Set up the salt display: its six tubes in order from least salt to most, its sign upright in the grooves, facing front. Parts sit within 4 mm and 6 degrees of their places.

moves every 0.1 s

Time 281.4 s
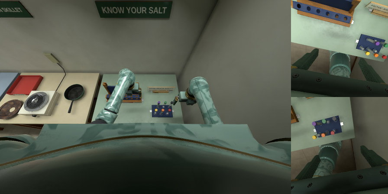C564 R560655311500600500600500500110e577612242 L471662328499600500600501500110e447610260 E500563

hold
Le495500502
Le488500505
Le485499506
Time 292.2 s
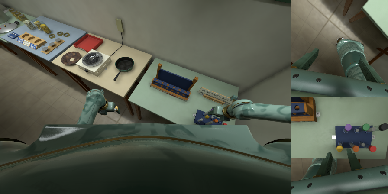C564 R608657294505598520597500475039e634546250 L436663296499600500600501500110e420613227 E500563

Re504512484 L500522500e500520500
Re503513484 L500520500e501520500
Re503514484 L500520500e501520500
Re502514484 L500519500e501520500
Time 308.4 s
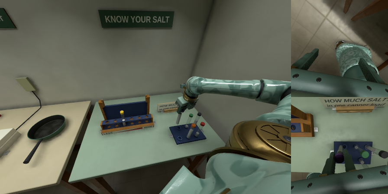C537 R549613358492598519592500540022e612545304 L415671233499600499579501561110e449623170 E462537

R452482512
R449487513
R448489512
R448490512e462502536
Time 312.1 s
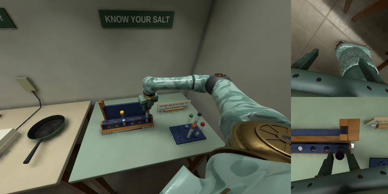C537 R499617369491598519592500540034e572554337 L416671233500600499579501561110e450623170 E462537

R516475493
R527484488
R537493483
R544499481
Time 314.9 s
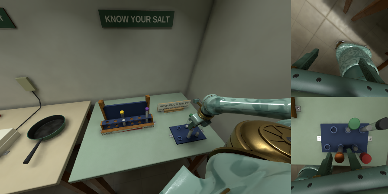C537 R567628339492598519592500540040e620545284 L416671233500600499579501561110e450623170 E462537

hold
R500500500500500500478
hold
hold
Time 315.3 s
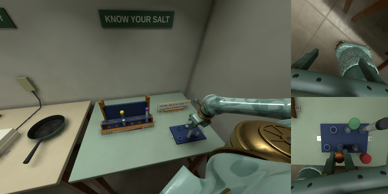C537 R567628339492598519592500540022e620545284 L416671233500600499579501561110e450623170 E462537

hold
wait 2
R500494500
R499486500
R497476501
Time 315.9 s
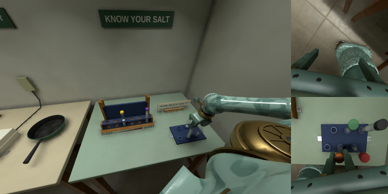C537 R567625339492598519592500540022e621545283 L416671233500600499579501561110e450623170 E462537

R493468503e501497497
R482467511
R470471519
R461479524500500500500
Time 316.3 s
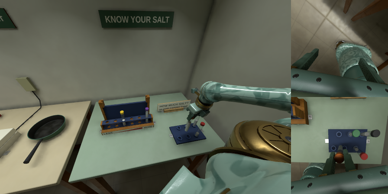C537 R559611344492598519592500540022e619543289 L415671233499600499579501561110e449623170 E462537

R456486526
R454488525
R454489523
R452491519
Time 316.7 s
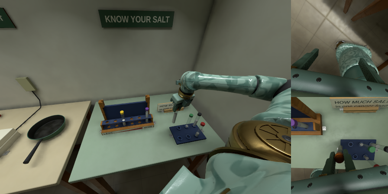C537 R540606355492598518592500540022e607546311 L416671233499600499579501561110e450623170 E462537

R450492515
R449494509
R448496503e461504533
R448498497e460501529
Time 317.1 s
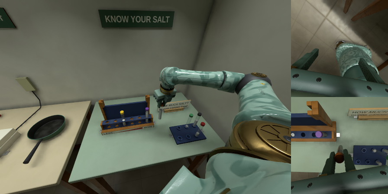C537 R517604359492598518592500540022e590549327 L416671233499600499579501561110e450623170 E462537

R448499496e455501527
R449502501
R451503509
R461503516
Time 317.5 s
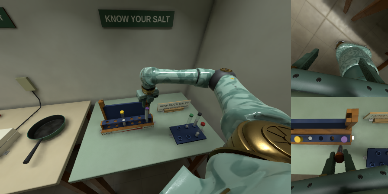C537 R495604360492598518592500540022e570549338 L416671233500600499579501561110e450623170 E462537

R472503518501500501500
R483502514
R491501509
R496500504
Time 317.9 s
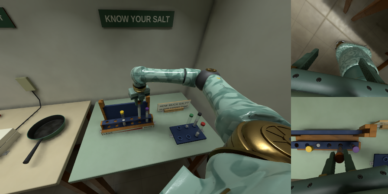C537 R485605366492598519592500540022e561551340 L416671233500600499579501561110e450623170 E462537

hold
R501500500
hold
hold
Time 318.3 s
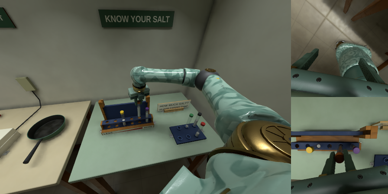C537 R485605366491598519592500540022e560551340 L416671233500600499579501561110e450623170 E462537

hold
R500504500
R500508500
R500510500
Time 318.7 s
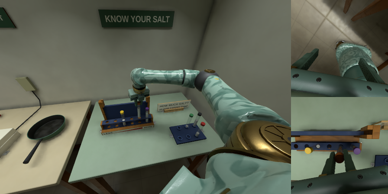C537 R485608366492598519592500540022e560552340 L416671233500600499579501561110e450623170 E462537

R500511500
R500515499
R501519500
R500523500
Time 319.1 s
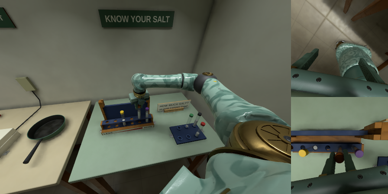C537 R485615367492598519592500540022e560555340 L416671233500600499579501561110e450623170 E462537

R500524499
R500518499500500500500
R500511500
R500505500
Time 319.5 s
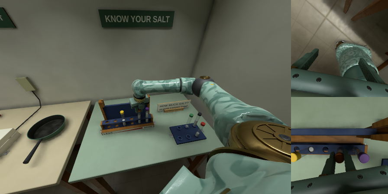C537 R485623366492598519592500540022e559559340 L416671233500600499579501561110e450623170 E462537

hold
hold
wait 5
R500499499500500500512
hold
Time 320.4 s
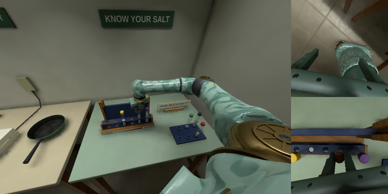C537 R485623366492598519592500540034e559559340 L416671233500600499579501561110e450623170 E462537

R501499500
hold
R500496500
R500491500
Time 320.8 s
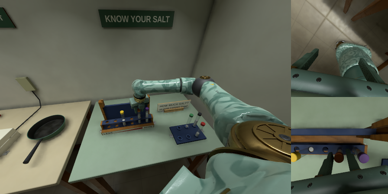C537 R485622366492598519592500540034e559558340 L416671233500600499579501561110e450623170 E462537

R501482499
R503473499
R511471499
R524479498
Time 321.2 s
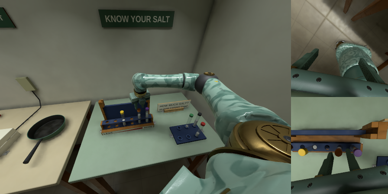C537 R487612366492598519592500540034e562554340 L416671233500600499579501561110e450623170 E462537

R536489496
R545496496
R549500496
R551502495
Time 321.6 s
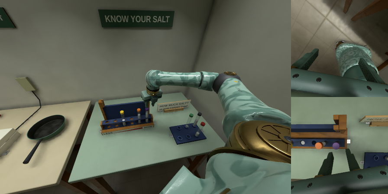C537 R506609365491598519592500540034e579552334 L416671233500600499579501561110e450623170 E462537

R551503495499500499506
R550503495
R550503495
R551503495
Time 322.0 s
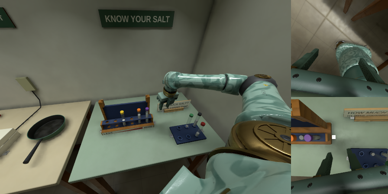C537 R528610363492598519592500540040e598549322 L416671233500600499579501561110e450623170 E462537

R550504495
R550504495
R550505495
R550505495
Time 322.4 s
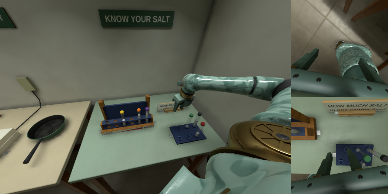C537 R550612361492598519592500540040e610544306 L416671233500600499579501561110e450623170 E462537

R547504496e519495467
R541504496
R531503497
R521502498
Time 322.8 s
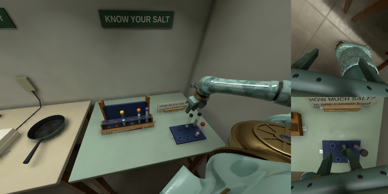C537 R568614359492598519592500540040e616542295 L416671233500600499579501561110e449623170 E462537

R511501499
hold
hold
R500499500
hold
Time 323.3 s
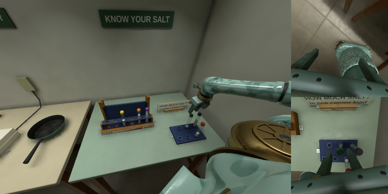C537 R571615359492598519592500540040e617542293 L416671233500600499579501561110e450623170 E462537

R500503500
R500509500500500501500
R499516500
R500524500
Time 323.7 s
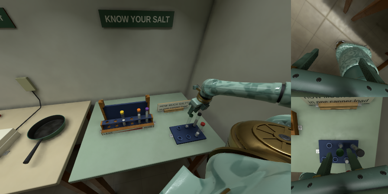C537 R571619359492598518592500540040e617542294 L416671233500600499579501561110e450623170 E462537

R500524500
R500517500
R500510499
hold
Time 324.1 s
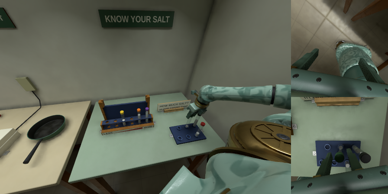C537 R571627359492598518592500540040e616543297 L416671233500600499579501561110e450623170 E462537

hold
hold
R500500500501500500478
hold
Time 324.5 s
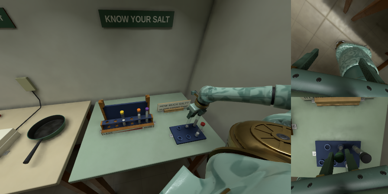C537 R571627359492598519592500540021e616543297 L416671233500600499579501561110e450623170 E462537

R500500500500500500500
hold
hold
hold
R500493500
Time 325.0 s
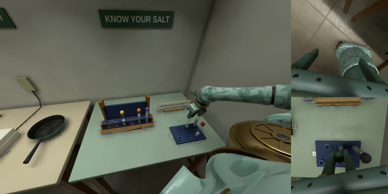C537 R571627359492598519592500540022e616543297 L416671233500600499579501561110e450623170 E462537

R500485500e503501494
R496474499
R490466500
R476467501
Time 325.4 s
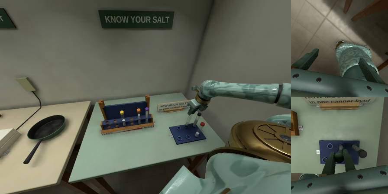C537 R569617359491598519592500540022e617543295 L415671233499600499579501561110e449623170 E462537

R461472503
R451480504
R447485504
R446488502
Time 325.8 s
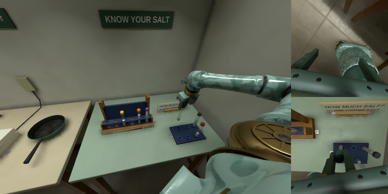C537 R549607361492598519592500540022e610544306 L416671233499600499579501561110e449623170 E462537

R445490500
R445492498
R445494497
R445495495
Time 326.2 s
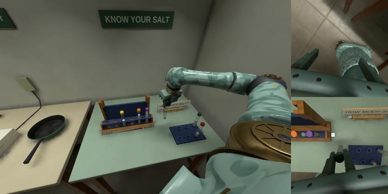C537 R525604360492598519592500540022e597549322 L416671233499600499579501561110e449623170 E462537

R445496493e459507531
R445498492e457504528
R446499491e453503525
R446499490
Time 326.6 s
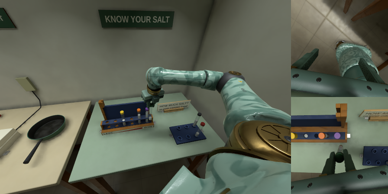C537 R501603357492598519592500540022e577551335 L416671233499600499579501561110e450623170 E462537

R446500489
R445500489
R446500490
R447499490
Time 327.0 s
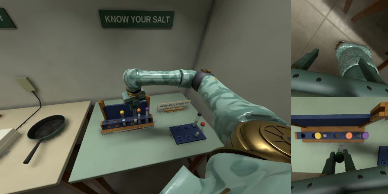C537 R477603352492598518592500540022e553552341 L416671233499600499579501561110e450623170 E462537

R446499490
R446500490
R446500492
R446501500
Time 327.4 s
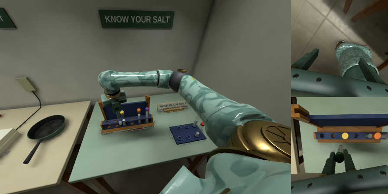C537 R453603348492598518592500540022e529552340 L416671233499600499579501561110e450623170 E462537

R448502508
R457503516
R468503520
R481503517
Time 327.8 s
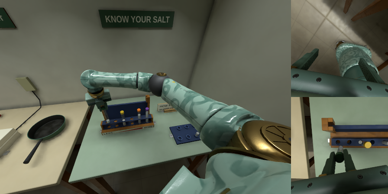C537 R434604353492598518592500540022e510553333 L416671233500600499579501561110e450623170 E462537

R491502511
R497501505
hold
R501500501
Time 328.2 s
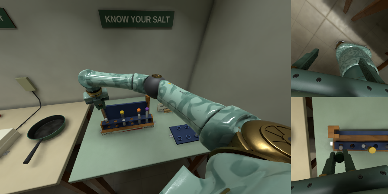C537 R431605356491598519592500540022e506553332 L416671233500600499579501561110e450623170 E462537

hold
hold
hold
R500504500500500501500
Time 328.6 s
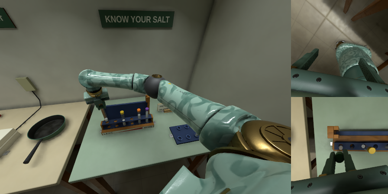C537 R431605356491598519592501540022e507553332 L416671233500600499579501561110e450623170 E462537

R500508500
R500510500
R500511500
R500515500
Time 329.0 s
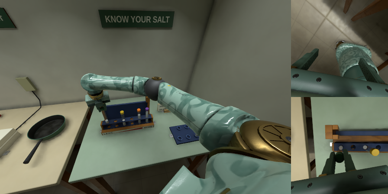C537 R431610356491598519592501540022e507556332 L416671233500600499579501561110e450623170 E462537

R500519500
R500523500
R501524500
R500518500
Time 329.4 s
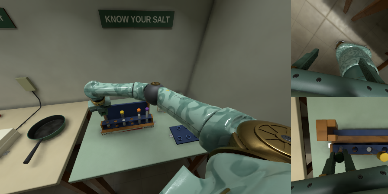C537 R431620356491598519592501540022e506561330 L416671233500600499579501561110e450623170 E462537

R500512499
hold
hold
hold
R500500500500500500512
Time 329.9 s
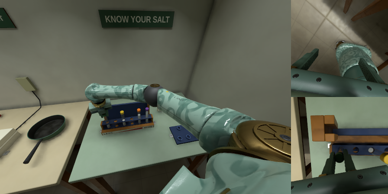C537 R431622356491598519592501540022e506563330 L416671233500600499579501561110e450623170 E462537

hold
hold
hold
R501498500
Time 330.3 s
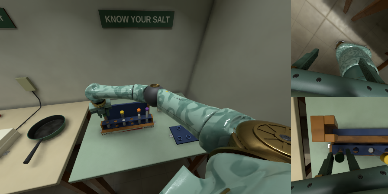C537 R431623356491598519592501540034e506563330 L416671233500600499579501561110e450623170 E462537

R501493500
R501486500
R503475499
R508468499
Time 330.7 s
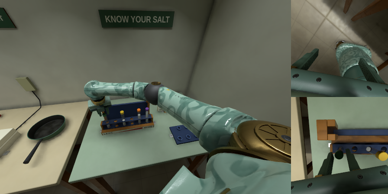C537 R431616356490598519592501540034e507560331 L416671233500600499579501561110e450623170 E462537

R521475498
R535486497
R547494496
R552499495
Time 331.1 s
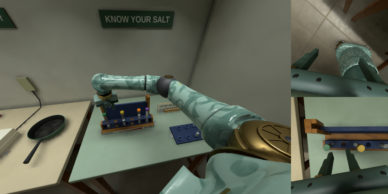C537 R445609355490598519592501540034e523557338 L416671233500600499579501561110e450623170 E462537

R554501494
R554502494
R555502494
R554502494
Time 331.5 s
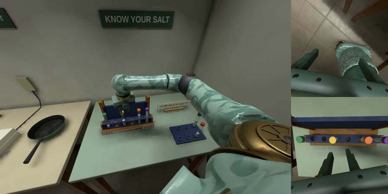C537 R469609353490598519592502540034e546556341 L416671233500600499579501561110e450623170 E462537

R554502495499500499500
R554502495
R554503494
R554503494499500499506
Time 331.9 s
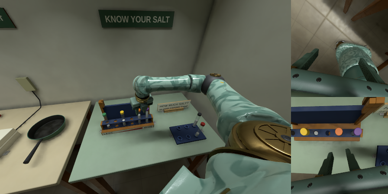C537 R492610351490598519592501540034e569555338 L416671233500600499579501561110e450623170 E462537

R554502494
R554503495
R554503495
R554503494
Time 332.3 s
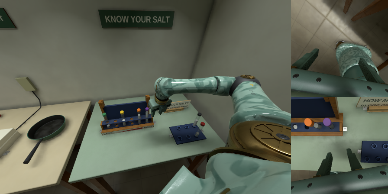C537 R515611348490598519591501540040e591552326 L416671233500600499579501561110e449623170 E462537

R554503494
R553503495
R553503495
R554503495e529485455
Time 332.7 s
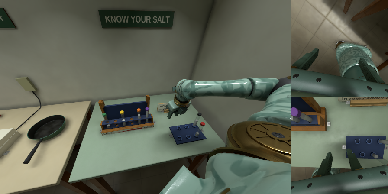C537 R539613346491598519591501540040e609544308 L416671233500600499579501561110e449623170 E462537

R553503494e525487454
R552503494e520489455
R552503495e516490456
R552503495e512492458
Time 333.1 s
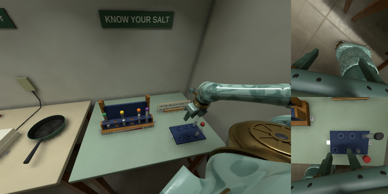C537 R562614344491598519591501540040e619539288 L416671233500600499579501561110e449623170 E462537

R548503495e508494464
R541503496e505497472
R529502497e503499481
R517500498500500499500
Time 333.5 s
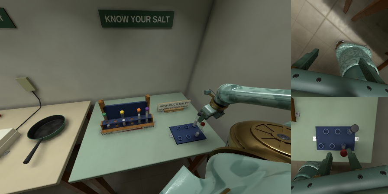C537 R580615342491598519591501540040e622537275 L416671233500600499579501561110e450623170 E462537

R507500499
R502500500
hold
hold
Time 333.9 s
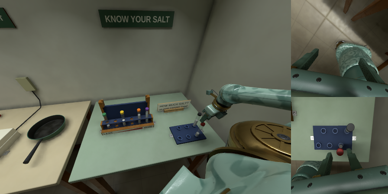C537 R582615342492598519592500540040e622537274 L416671233500600499579501561110e450623170 E462537

R500506500
R499513500
R499520500
R500525500e500509508
